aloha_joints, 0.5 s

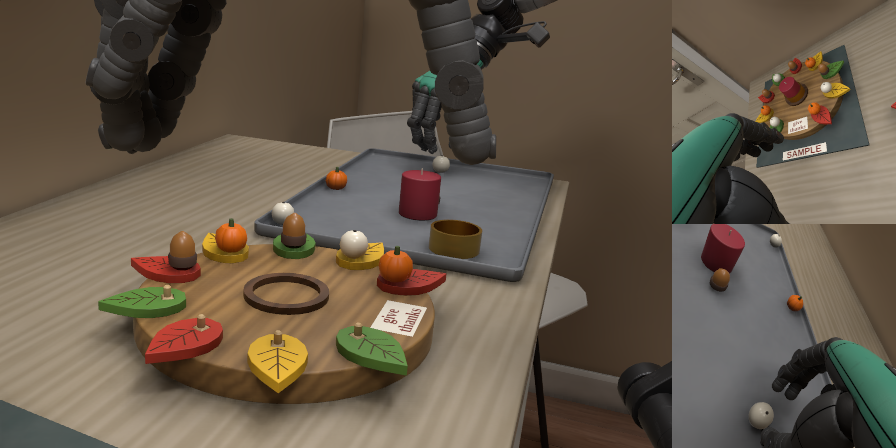R joints 62 113 -84 92 146 -51 -83, 314 -570 51, 0 0 -100, 81 59 0, 34, tips 15 22 124, 24 71 125, 6 72 125, -10 40 66, -21 39 60. L joints 58 78 -29 132 71 -86 47, 440 269 232, 0 0 -100, -100 0 0, 96, tips 15 12 123, 21 -106 124, 4 -106 125, -13 -107 122, -28 -104 102. Torso joints 235. Base. Camera 416 530 282, 4 -95 -32, -100 -7 6
[1.014, 1.361, -0.512, 2.301, 1.237, -1.509, 0.819, 1.00, 0.015, 0.012, 0.123, 0.021, -0.106, 0.124, 0.004, -0.106, 0.125, -0.013, -0.107, 0.122, -0.028, -0.104, 0.102, 1.082, 1.979, -1.459, 1.613, 2.551, -0.889, -1.456, 0.36, 0.015, 0.022, 0.124, 0.024, 0.071, 0.125, 0.006, 0.072, 0.125, -0.010, 0.040, 0.066, -0.021, 0.039, 0.060, 0.235, 0.000, 0.000, 0.000]

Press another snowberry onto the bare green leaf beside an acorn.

[1.013, 1.363, -0.511, 2.302, 1.238, -1.508, 0.819, 1.00, 0.015, 0.012, 0.123, 0.021, -0.106, 0.124, 0.004, -0.106, 0.125, -0.013, -0.107, 0.122, -0.028, -0.104, 0.102, 1.093, 1.948, -1.533, 1.601, 2.579, -0.839, -1.513, 0.26, 0.015, 0.026, 0.124, 0.024, 0.067, 0.125, 0.006, 0.067, 0.125, -0.010, 0.040, 0.065, -0.021, 0.039, 0.060, 0.235, 0.000, 0.000, 0.000]
